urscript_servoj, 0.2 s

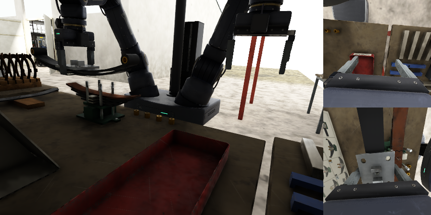R joints -24 35 -2 76 -18 78 -63, 509 -85 187, -1 0 -100, -100 -1 1, 91. L joints 11 4 -10 88 -18 81 -19, 377 423 234, 0 0 -100, 0 100 0, 110. Torso joints 443. Base. Camera 914 484 258, -82 -49 -28, -53 85 5
servoj([-0.4164, 0.6086, -0.0406, 1.3331, -0.3090, 1.3550, -1.1077]) # right
rq_move(44) # right
servoj([0.1941, 0.0698, -0.1754, 1.5443, -0.3175, 1.4057, -0.3351]) # left
rq_move(0) # left
set_torso([0.443])
set_base([0.000, 0.000, 0.0000])

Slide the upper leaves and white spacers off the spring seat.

servoj([-0.3813, 0.7218, -0.0403, 1.1458, -0.3079, 1.4045, -1.1555]) # right
rq_move(72) # right
servoj([0.1952, 0.0674, -0.1763, 1.5488, -0.3170, 1.4029, -0.3366]) # left
set_torso([0.444])
